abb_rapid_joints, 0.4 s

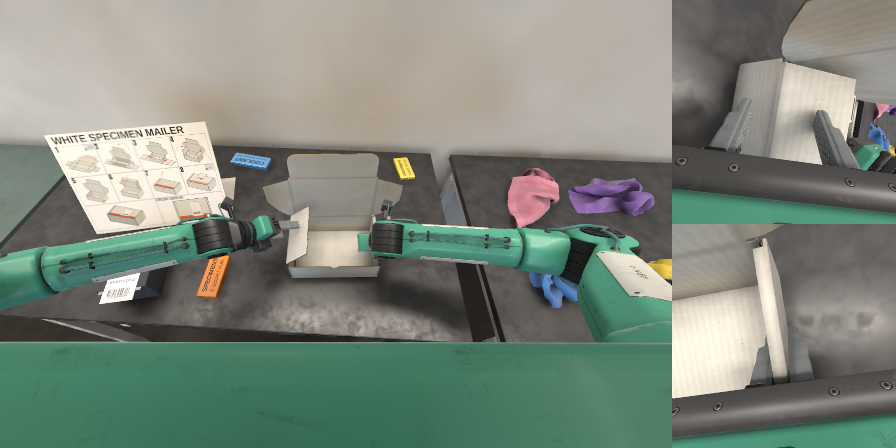R joints 54 36 -91 113 26 -78 84, 519 -113 827, 46 0 -89, 2 -100 1, 9. L joints 50 58 -84 121 30 -29 96, 518 139 905, 51 -59 -63, 1 -72 69, 61. Torso joints 719. Base. Head 0 55. Camera 126 1 1499, 57 0 -82, 0 -100 0
T_ROB_R: MoveAbsJ [53.7,35.9,-91.1,112.6,26.3,-77.7,83.7], vmax, fine, tool0;
T_ROB_R: g_MoveTo 9.1;
T_ROB_L: MoveAbsJ [49.9,58.0,-84.5,120.6,30.2,-29.4,96.3], vmax, fine, tool0;
T_ROB_L: g_MoveTo 60.8;
Set_torso [718.6];
Set_base [0.0,0.0,0.0];
Set_head [0.1,55.1];

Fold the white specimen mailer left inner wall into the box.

T_ROB_R: MoveAbsJ [53.2,35.7,-91.7,112.4,23.4,-77.8,84.8], vmax, fine, tool0;
T_ROB_R: g_MoveTo 5.4;
T_ROB_L: MoveAbsJ [54.5,45.3,-88.6,120.1,26.4,-59.3,93.6], vmax, fine, tool0;
T_ROB_L: g_MoveTo 63.8;
Set_torso [717.6];
Set_head [0.2,55.0];
